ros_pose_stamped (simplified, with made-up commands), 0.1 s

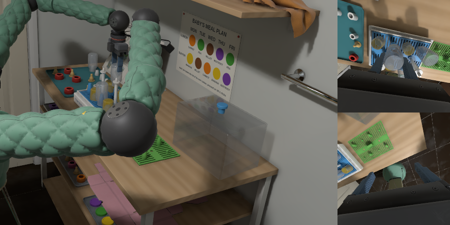R 600 -130 313, 0 0 -100, 0 -100 0, 110. L 628 368 199, 0 0 -100, 22 -97 0, 47. Camera 257 -1306 798, 32 85 -42, 94 -31 10
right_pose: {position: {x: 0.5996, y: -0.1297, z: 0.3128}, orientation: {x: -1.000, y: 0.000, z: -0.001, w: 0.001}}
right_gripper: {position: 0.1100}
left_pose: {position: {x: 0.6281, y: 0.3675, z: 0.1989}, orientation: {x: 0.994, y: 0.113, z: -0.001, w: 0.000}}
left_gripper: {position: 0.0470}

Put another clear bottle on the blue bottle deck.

right_pose: {position: {x: 0.5997, y: -0.1296, z: 0.3127}, orientation: {x: -1.000, y: 0.000, z: 0.000, w: 0.001}}
left_pose: {position: {x: 0.6297, y: 0.3692, z: 0.1862}, orientation: {x: 0.994, y: 0.113, z: -0.001, w: 0.000}}
left_gripper: {position: 0.0378}
